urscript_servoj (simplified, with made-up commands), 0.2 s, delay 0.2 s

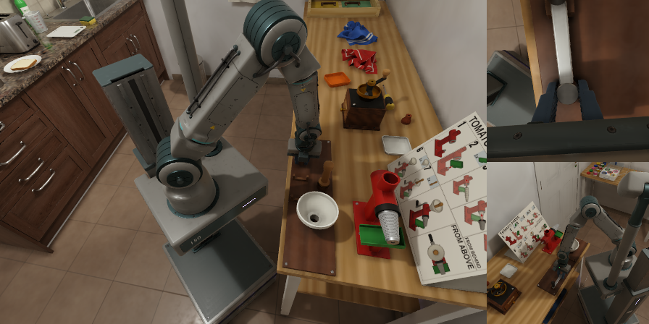R joints -64 37 12 127 19 11 103, 131 416 825, -15 16 -98, 75 66 0, 25. Torso joints 531. Base. Camera 525 -91 1571, -55 34 -76, 60 80 -8
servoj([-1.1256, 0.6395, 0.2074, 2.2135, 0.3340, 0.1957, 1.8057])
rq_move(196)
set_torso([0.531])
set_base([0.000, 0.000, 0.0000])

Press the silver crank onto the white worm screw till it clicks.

servoj([-1.4455, 0.5409, -0.1146, 2.1082, 0.1892, 0.4859, 2.0252])
rq_move(255)
set_base([0.000, 0.000, 0.0001])
